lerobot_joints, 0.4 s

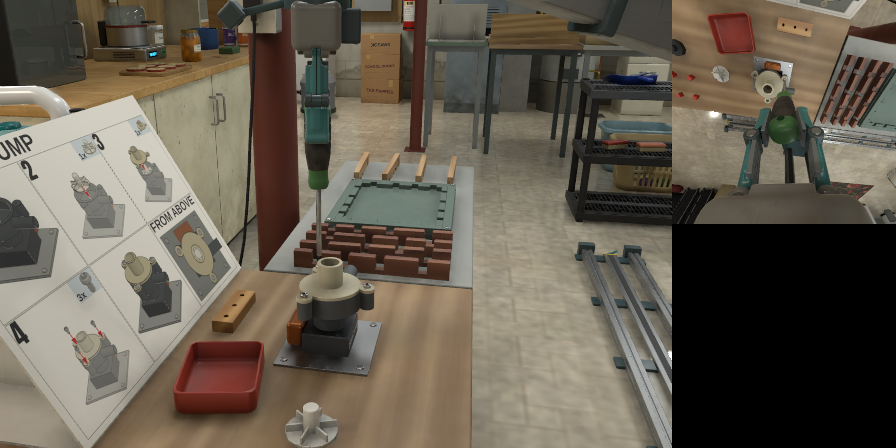R joints -23 106 224 220 0 -105 -169, 849 346 262, 1 0 -100, 21 -98 0, 32. Torso joints 514. Base. Camera 678 1035 407, 20 -92 -35, -98 -21 0
{"j1.pos": -23.5, "j2.pos": 105.7, "j3.pos": 223.9, "j4.pos": 219.5, "j5.pos": -0.1, "j6.pos": -105.5, "j7.pos": -168.9, "grip.pos": 34, "t1.pos": 514.4, "forward.pos": 0.0, "left.pos": 0.0, "turn_left.pos": 0.0}

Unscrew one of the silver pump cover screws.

{"j1.pos": -23.4, "j2.pos": 106.1, "j3.pos": 225.9, "j4.pos": 221.6, "j5.pos": 0.0, "j6.pos": -106.1, "j7.pos": -137.7, "grip.pos": 0, "t1.pos": 514.3, "forward.pos": 0.0, "left.pos": -0.2, "turn_left.pos": 0.0}
